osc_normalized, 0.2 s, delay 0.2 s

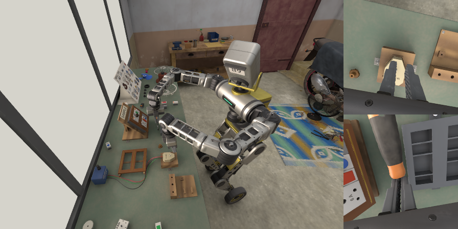R 505 -210 92, 0 -2 -100, -98 18 0, 4. L 484 83 124, -13 3 -99, 28 96 -1, 16. Base. Camera 652 597 808, -23 -74 -63, -94 34 -5

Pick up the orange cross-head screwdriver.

[-0.048, 0.125, 0.059, -0.123, 0.092, -0.465, 0.99, -0.134, 0.057, 0.185, -0.068, 0.188, 0.590, 0.38, 0.000, 0.000, 0.000]
